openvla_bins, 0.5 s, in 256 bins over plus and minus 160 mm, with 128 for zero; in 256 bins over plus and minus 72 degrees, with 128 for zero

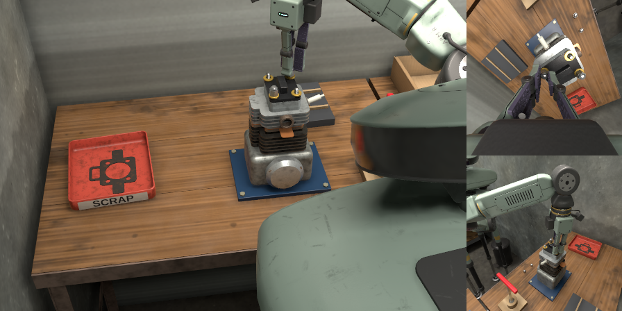R 106 -171 1096, 2 75 66, -47 59 -66, 13. Base. Camera 846, -2 -75 -66

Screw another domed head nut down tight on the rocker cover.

129 127 129 130 208 198 16 128 128 128
